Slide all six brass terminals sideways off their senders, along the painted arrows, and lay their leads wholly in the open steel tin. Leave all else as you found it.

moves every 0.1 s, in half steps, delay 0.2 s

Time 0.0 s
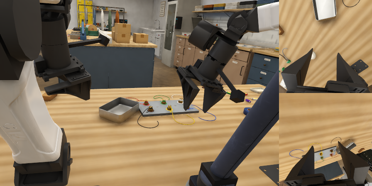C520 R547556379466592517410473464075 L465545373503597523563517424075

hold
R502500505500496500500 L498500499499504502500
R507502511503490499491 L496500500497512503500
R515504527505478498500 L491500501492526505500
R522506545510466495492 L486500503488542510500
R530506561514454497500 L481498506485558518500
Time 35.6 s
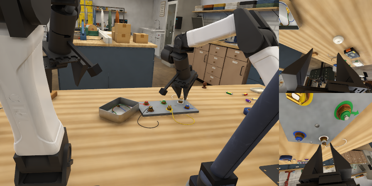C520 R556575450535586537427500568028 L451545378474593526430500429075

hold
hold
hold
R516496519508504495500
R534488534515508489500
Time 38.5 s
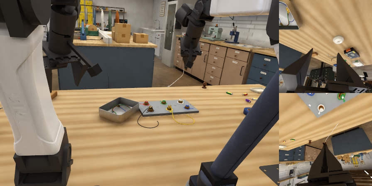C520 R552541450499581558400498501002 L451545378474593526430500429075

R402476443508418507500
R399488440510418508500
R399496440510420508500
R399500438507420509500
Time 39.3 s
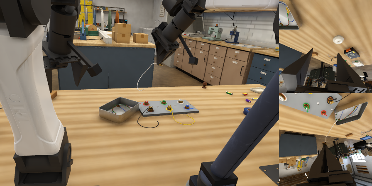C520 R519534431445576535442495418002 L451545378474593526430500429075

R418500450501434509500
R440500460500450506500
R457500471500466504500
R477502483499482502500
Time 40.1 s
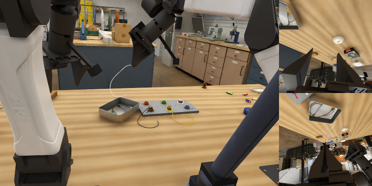C520 R498534418429570498498495400002 L451545378474593526430500429075

hold
hold
hold
hold
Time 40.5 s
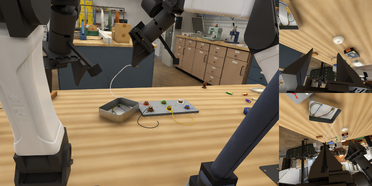C520 R498534418429570498498495400002 L451545378474593526430500429075

R496512499
R498524499499496497500
R496550499498496493500
R497570497500498489500
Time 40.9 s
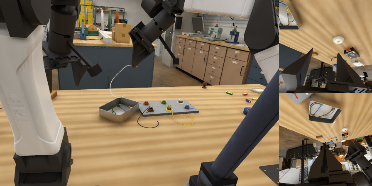C520 R498534418429570498498495400002 L451545378474593526430500429075

R494592504499500487500
R488606508499498485500
R481612512500498483500
R479614511501498481500
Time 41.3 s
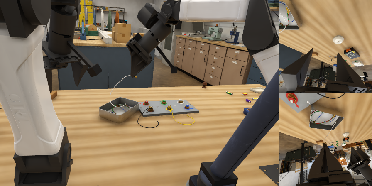C520 R498546418433574497499494400002 L451545378474593526430500429075

R479610509500500483500
R485602507499500487500
R490588505501498492500
R495578502
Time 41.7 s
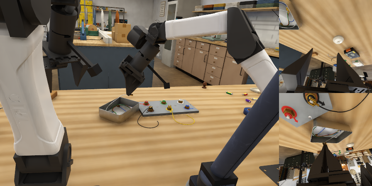C520 R495565420441581496498494400002 L451545378474593526430500429075

R498564499501500496500
R500552500500500496520
R501534498
hold
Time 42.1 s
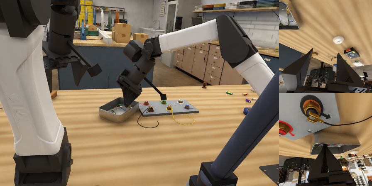C520 R493576421443582497499495400004 L451545378474593526430500429075

hold
hold
hold
hold
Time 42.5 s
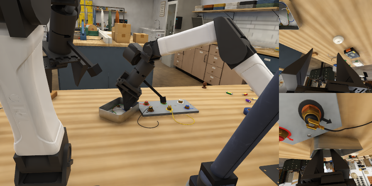C520 R493578421444583496499495400022 L451545378474593526430500429075

R501498498 L509502505501510503500
R503480499 L523504513503520503491
R509446499 L548512525503538503500
R519414496501502498506 L572518536505554504492
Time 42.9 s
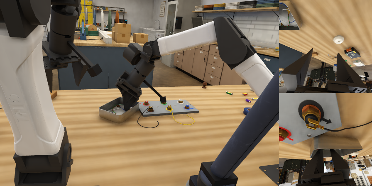C520 R494577421444583496499494400022 L452545378475593527428500431073

R547398494503510499500 L593524544507568505500
R578400493503522499506 L604528548507578505492
R607422494503532499500 L612530549507582505500
R630454489501540496507 L614530550507584503492
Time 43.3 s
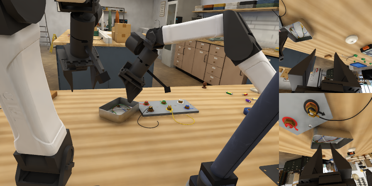C520 R498565420445584498496494400034 L464548384483591537409501458050

R640480487500542496500 L614530550508584501500
R643492484498544495507 L614530550506584500491
R644492482498544495500 L615530548507584498500
R644488482498544495506 L616530550508582497496
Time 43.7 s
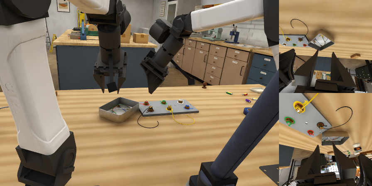C520 R520557419447584511473496404048 L484553393503589545400500506033

R643486484498544495500 L606530553508572497500
R642486486498544495507 L592532552508560497500
R643488484497544497500 L568532547505540498500
R642488481497544497507 L545530539503522499500
